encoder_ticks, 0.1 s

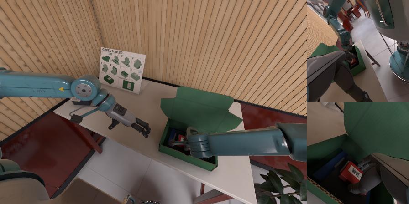R joints 93 13 -122 107 36 -72 116, 456 -31 823, 0 0 -100, 100 0 0, 50, tips 15 13 125, 21 77 125, 4 77 125. L joints 120 77 -123 135 -76 45 148, 331 210 967, 0 0 -100, -18 98 0, 96, tips 15 29 113, 21 -122 114, 4 -123 115. Torso joints 302. Base. Head 22 44. Camera 146 30 1362, 67 27 -69, 37 -93 0
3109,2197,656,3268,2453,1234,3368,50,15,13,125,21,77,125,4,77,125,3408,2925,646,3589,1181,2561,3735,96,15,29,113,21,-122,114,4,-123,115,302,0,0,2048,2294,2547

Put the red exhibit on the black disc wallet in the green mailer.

3109,2196,656,3267,2455,1234,3367,35,15,33,122,22,64,123,4,70,124,3408,2925,646,3589,1181,2561,3735,96,15,29,113,21,-122,114,4,-124,114,302,0,0,2048,2292,2547
